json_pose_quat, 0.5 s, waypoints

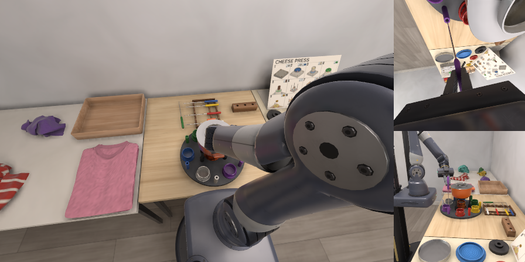R 304 -103 245, 26 -72 -64, 94 34 0, 12. Base. Head -7 54. Camera 12 145 764, 58 -7 -81, -12 -99 0
{"arm": {"position": [0.304, -0.103, 0.245], "rotation": [0.348, 0.519, 0.742, -0.243], "gripper": 0.012}, "base": [0.000, 0.000, 0.000], "head": [-0.120, 0.950]}

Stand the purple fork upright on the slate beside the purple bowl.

{"arm": {"position": [0.304, -0.103, 0.216], "gripper": 0.000}}
